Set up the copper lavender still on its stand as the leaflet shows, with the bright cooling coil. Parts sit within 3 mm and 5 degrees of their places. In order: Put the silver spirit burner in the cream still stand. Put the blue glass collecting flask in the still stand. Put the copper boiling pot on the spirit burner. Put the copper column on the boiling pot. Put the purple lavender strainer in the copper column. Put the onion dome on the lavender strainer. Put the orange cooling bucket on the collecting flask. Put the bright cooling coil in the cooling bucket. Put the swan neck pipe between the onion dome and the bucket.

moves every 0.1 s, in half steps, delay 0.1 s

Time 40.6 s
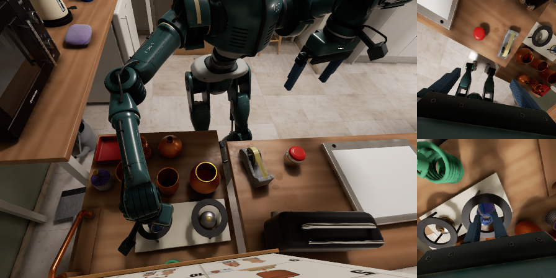C556 R476656279500600500401500513024e453593351 L571580355500600500407500462110e626536406

R500522500
R500516500
R500508500500500500510
R500504500500500500506
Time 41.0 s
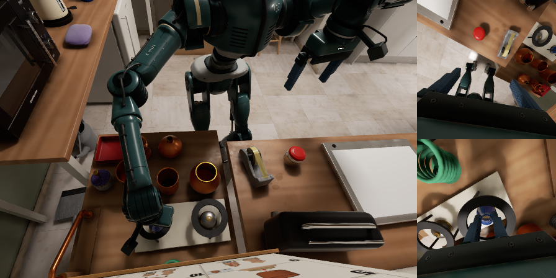C556 R476661280500600500401500513024e454595351 L571580355500600500407500462110e626536406

hold
hold
R500496500
R500476500
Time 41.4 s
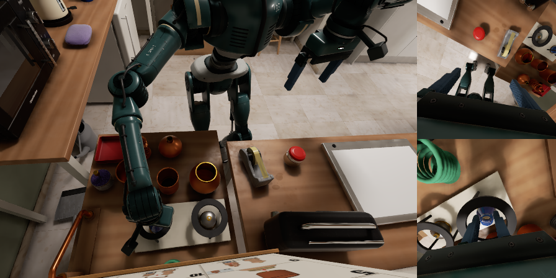C556 R476661280500600500401500513030e454595351 L571580355500600500407500462110e626536406

R502454502
R513432513
R527428529500500500540
R547450552500500500540
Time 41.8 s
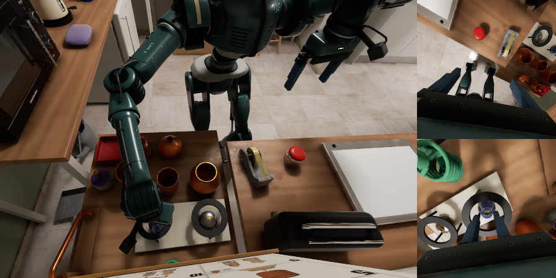C556 R477653281500600500401500513030e451592351 L571580355500600500407500462110e627536406

R562482571502500500540
R572500580502500498540e473498517
R574502582502500498540
R574502584502500500532
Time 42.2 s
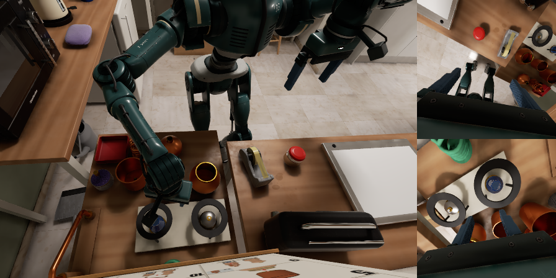C556 R488646294500600500401500513061e445590355 L571580355500600500407500462110e626536406

R574504584
R574504582
R572504580500500498500
R561512567
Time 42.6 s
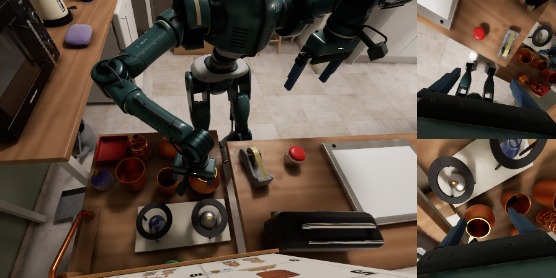C556 R504647311499600500401499513093e444591356 L571580355500600500407500462110e626536406

R544524550
R525528527e508508496
R510524508e504504498
R502516500e504502498
